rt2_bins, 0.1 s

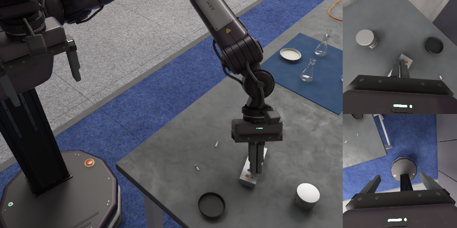R 373 51 294, 0 0 -100, 0 -100 0, 110. L 641 404 38, 48 -31 -82, -54 -84 0, 3. Camera 896 -31 715, -56 40 -72, 58 81 0

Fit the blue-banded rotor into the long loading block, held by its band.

0 128 128 128 128 128 128 0 128 128 127 128 128 128 223
